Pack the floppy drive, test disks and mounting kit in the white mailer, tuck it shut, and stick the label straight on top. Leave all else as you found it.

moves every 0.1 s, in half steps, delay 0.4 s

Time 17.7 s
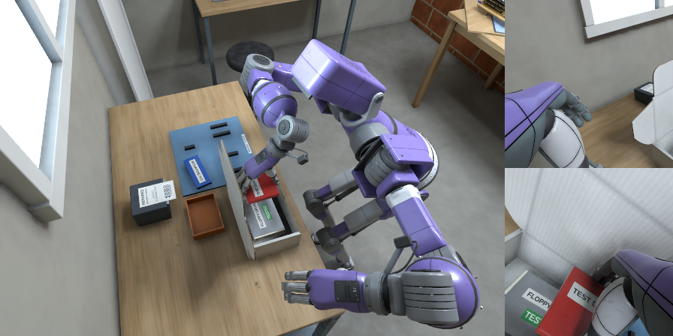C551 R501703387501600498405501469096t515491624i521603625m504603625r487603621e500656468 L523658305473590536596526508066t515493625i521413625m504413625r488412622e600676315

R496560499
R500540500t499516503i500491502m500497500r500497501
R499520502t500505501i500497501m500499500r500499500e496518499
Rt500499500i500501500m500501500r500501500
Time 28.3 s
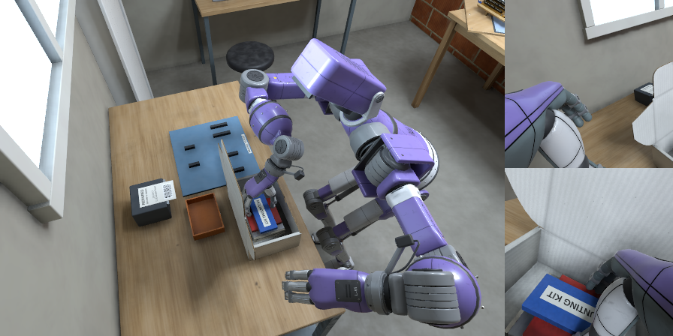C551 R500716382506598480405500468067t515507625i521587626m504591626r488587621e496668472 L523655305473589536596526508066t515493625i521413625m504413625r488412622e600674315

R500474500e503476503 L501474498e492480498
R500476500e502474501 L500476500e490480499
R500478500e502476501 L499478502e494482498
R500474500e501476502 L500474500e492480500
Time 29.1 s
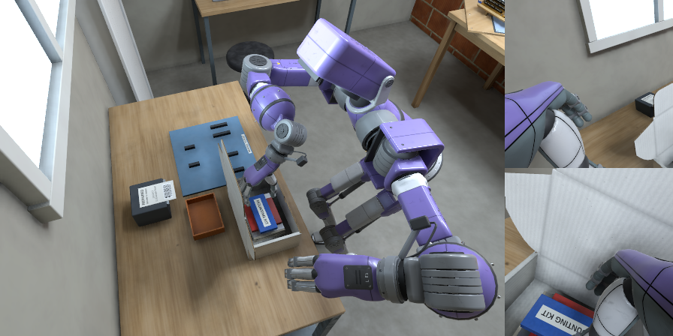C551 R500701382505598480405499468065t515507625i521587626m504587626r488587621e498655472 L523640305472589535596526508066t515493625i521413625m504413625r488412622e596663315

R498470499e503468503 L498470499e485476500
R498470499e505468504 L498470499e489474501
R500474500501500498500e503474503 L498474499501500498500e492476500
R500486500e504482501 L498484499e500480500
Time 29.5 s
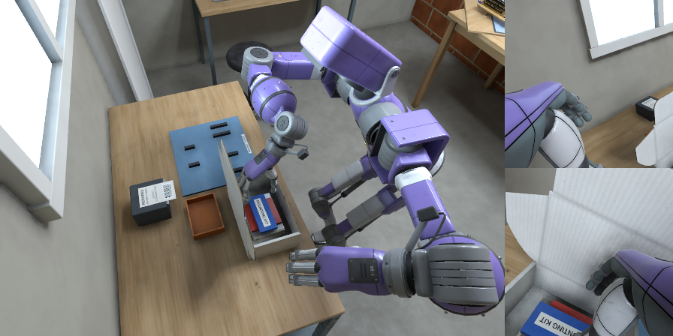C551 R500694382505598480405499468065t515507625i521587626m504587626r488587621e499648473 L523633305472589535596527508066t515493625i521413625m504413625r488412622e593657315

R500498500e501492502 L498498499e502494501
R500502500e502500501 Le500500500
Re500502500 L500500500
hold
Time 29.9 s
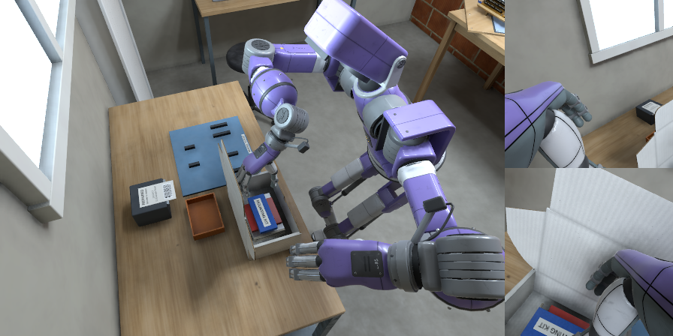C551 R500689382506598480405500468065t515507625i521587626m504587626r488587621e500642473 L523628305473589536596526508066t515493625i521413625m504413625r488412622e592651315

hold
B497498503
B489492513
B477483526
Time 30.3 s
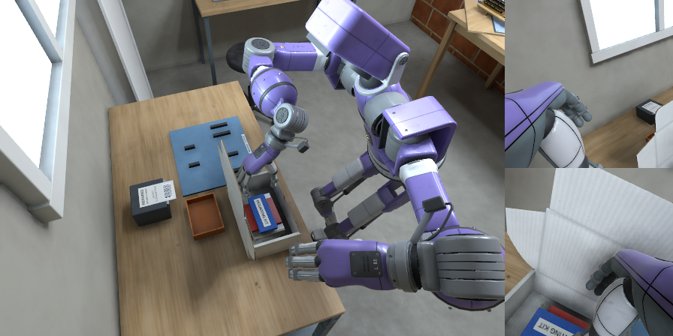C551 R500689382506598480405500468065t515507625i521587626m504587626r488587621e500642473 L523628305473589536596526508066t515493625i521413625m504413625r488412622e592651315

B467475538
B462470544
B463470544
B467473540
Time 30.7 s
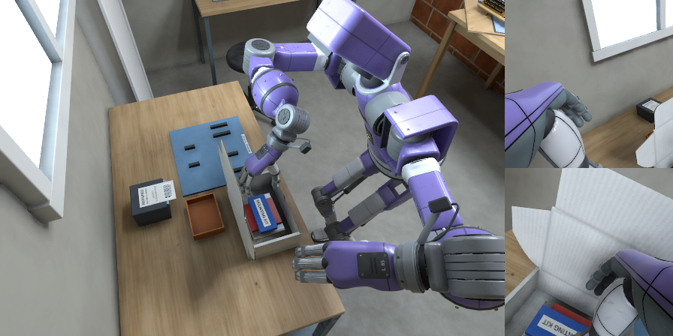C551 R505690382507598481406500465065t515507625i521587626m504587626r488587621e503642473 L531629305472589535596525512066t515493625i521413625m504413625r488412622e601651319

B475480530
B485488518
hold
hold
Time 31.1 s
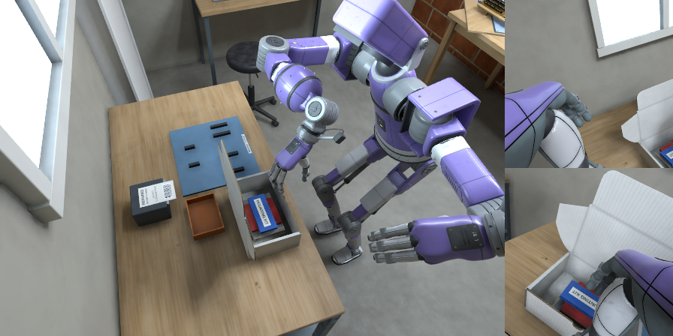C551 R528689387509598482412499453065t515507625i521587626m504587626r488587621e513642476 L563628315467589531594526524066t515493625i521413625m504413625r488412622e630651336

hold
hold
hold
hold
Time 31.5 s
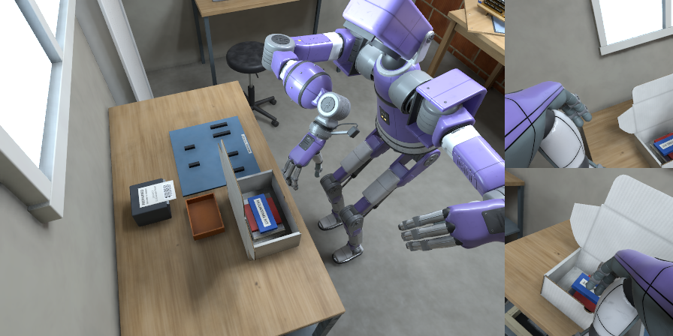C551 R532689388510598482413500450065t515507625i521587626m504587626r488587621e515642477 L570628317466589530593526527066t515493625i521413625m504413625r488412622e637651340

hold
hold
R502502501499500498500
R508506500497502491500e496506507
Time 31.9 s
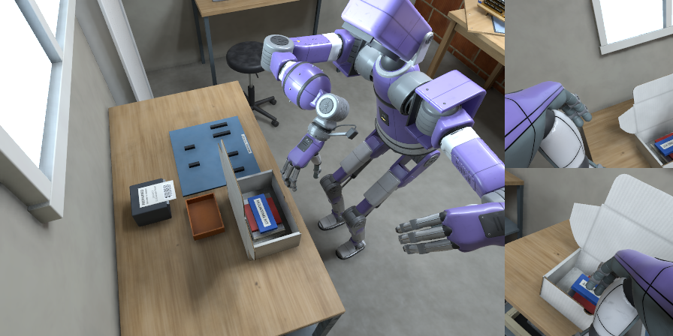C551 R532689388510598482413500450065t515507625i521587626m504587626r488587621e515642477 L570628317467589530593526527066t515493625i521413625m504413625r488412622e636651340

R516512496492506479500e495506511
R525518495487508467500e493506515
R534520498482512457500e488516526
R542520498480518444500e487522529
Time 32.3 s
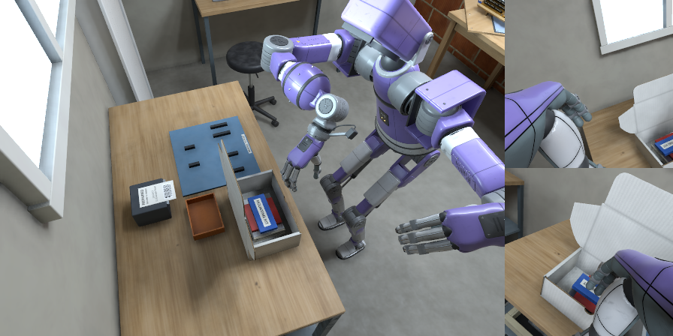C551 R533690388513597481413502451065t515507625i521587626m504587626r488587621e514643477 L570628317467589530593526527066t515493625i521413625m504413625r488412622e636651340

R547514498479524431500e488520532
R550506501480528421500e485526542
R549498503479534410500e486532546
R545486503480542400500e486534552
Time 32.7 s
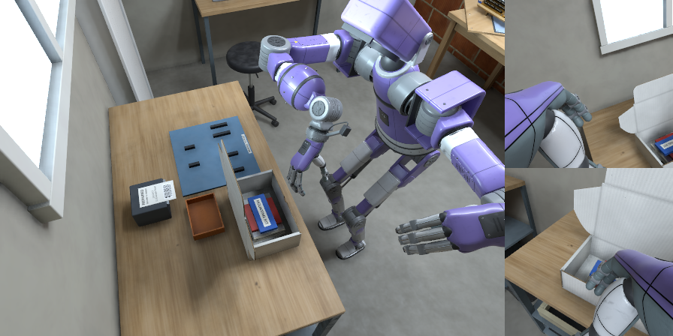C551 R542693386541585466413525458065t515507625i521587626m504587626r488587621e512646482 L570628317467589530593526527066t515493625i521413625m504413625r488412622e636652340

R532470506485546393500e490532553
R518462510489548384500e491534556
R497456510491550378500e495534559
R475456513494550377500e498534560
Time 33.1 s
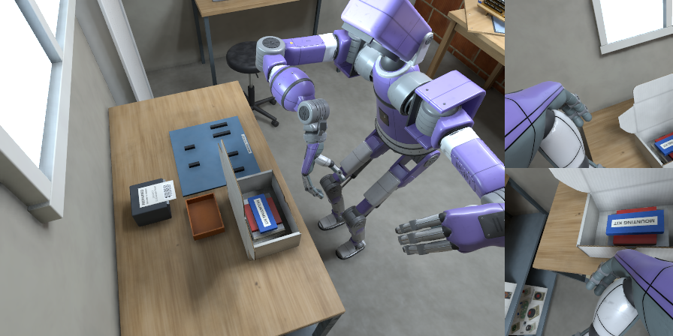C551 R553691385571538441437571471065t515507625i521587626m504587626r488587621e509652492 L570628317467589530593526527066t515493625i521413625m504413625r488412622e636651340

R455456518495552373500e502536561
R438466525494550375500e505536560
R426476532493546379500e507532559
R418486536491544384500e508528555
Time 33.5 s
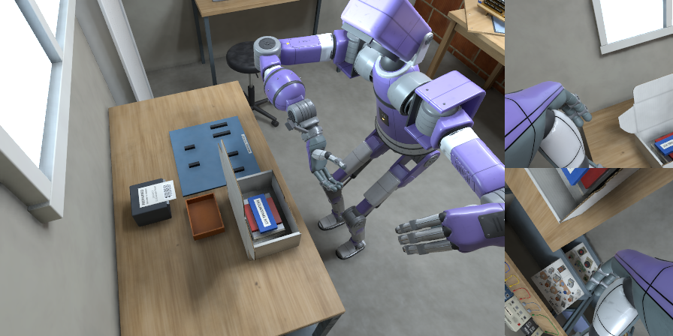C551 R552679386548475416508597476065t515507625i521587626m504587626r488587621e508659504 L570628317466589530593526527066t515493625i521413625m504413625r488412622e636651340

R416498541489542392500e510526549
R416508543487538404500e511522545
R423514546488534417500e512520541
R434518545488530429500e511512533
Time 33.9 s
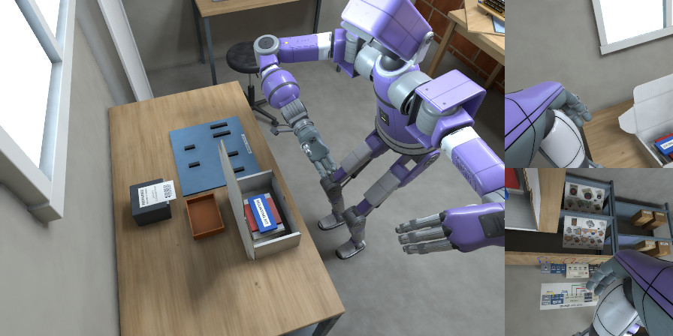C551 R534673393481457412571556457065t515507625i521587626m504587626r488587621e509665517 L570628317467589530593526527066t515493625i521413625m504413625r488412622e636651340

R445520542488526442500e510510530
R457518533488522457500e508510521
R472514523492516470500e505506512
R486508512496508484500e502502507
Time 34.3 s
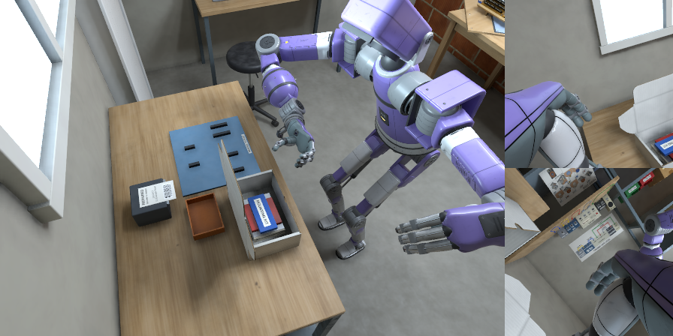C551 R516677403436478426575501434065t515507625i521587626m504587626r488587621e512669526 L570628317467589530593526527066t515493625i521413625m504413625r488412622e636651340

R494502505
hold
hold
R501500498499500498500t500499500i500501500m500501500r500501500 L493502504
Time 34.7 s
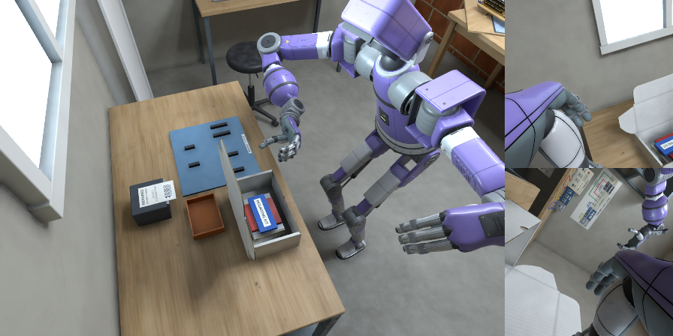C551 R509680409424491435565480427065t515507625i521587626m504587626r488587621e513670529 L570628317467589530593526527066t515493625i521413625m504413625r488412622e636651340

R501506490491502487500t500498500i500502500m500502500r500502500 L462506522496500501500
R502510480482506476500t500497500i500503500m500503500r500503500 L429510541491502501500
R501512477480506471500 L411512550489502501500
R501512475480506469500t500497500i500503500m500503500r500503500 L407514551489502501500
R503512476478506468500t500497500e505538464 L409514552491502503500
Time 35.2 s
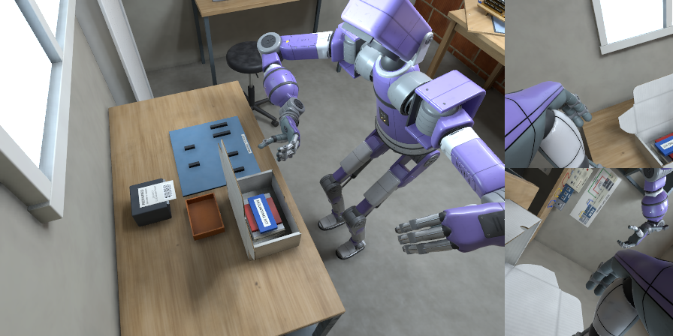C551 R509680409424492436564477427065t515507625i521587626m504587626r488588621e513672528 L569628318466590529593526527066t515493625i521413625m504413625r488412622e636652340

R503512476478506470500t500496500i500503500m500503500r500503500 L411512552491502503500
R503512478480504471500 L411512550491502501500
R501512477480504469500t500497500i500503500m500504500r500503500 L408514549489502501500
R501510477478506468500 L408514549489502503500
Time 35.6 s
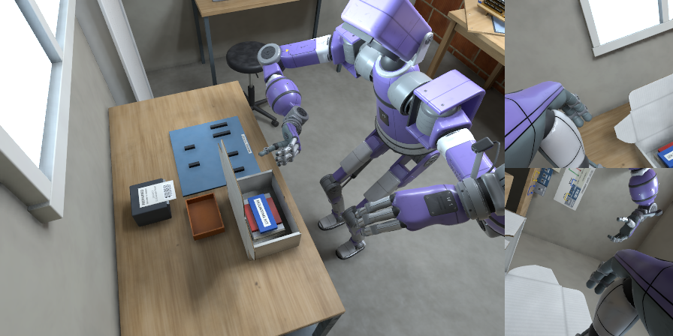C551 R509683404420500440553453429072t515503625i521591626m504591626r488591622e514681520 L549631328466591522593528523066t515493625i521413625m504413625r488412622e626655339

R501512475478506468500t500497500i500503500m500503500r500503500e514536460 L410512550491500503500
R501512475480506471500 L410514550491500501500
R501510477480506471500t500497500i500503500m500503500r500504500 L408514549489502501500
R500512479480506469500 L408514547489502503500e433494521
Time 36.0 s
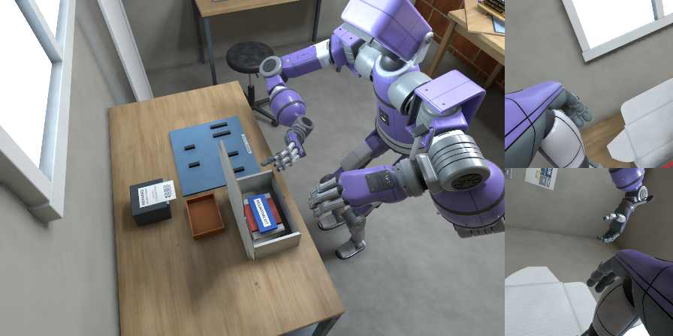C551 R509686399419509443537432437080t515499625i521594626m504594626r488594622e517690513 L530634339466593516593531520066t515493625i521413625m504413625r488412622e612657340

R501512477480506469500t500498500i500503500m501503500r500503500 L409512545491502503500e436494524
R501512477480506471500 L411512544491502503500e432494530
R501512477480506471500t500497500i500503500m500503500r500503500 L406514547491502503500e431494535
R500510479480506471500 L409514545491500501500
